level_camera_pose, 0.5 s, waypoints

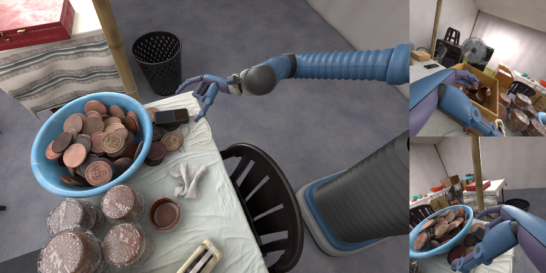R -71 554 430, -73 54 -41, -49 0 87, 72, tips 22 -17 141, 23 111 142, 6 30 68, -8 23 65. L 150 445 -152, -83 39 41, 47 5 88, 116, tips 15 27 139, 23 -111 142, 6 -111 142, -11 -111 137. Camera 785, -4 87 49, 100 4 0
R482639357427554459451500587072t500500500i500500500m500500500r500500500 L538611212417539541547505588116t500500500i500500500m500500500r500500500

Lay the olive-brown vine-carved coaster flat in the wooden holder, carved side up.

R470677354432570481473501596072r499505496 L538611212417538541547505588116
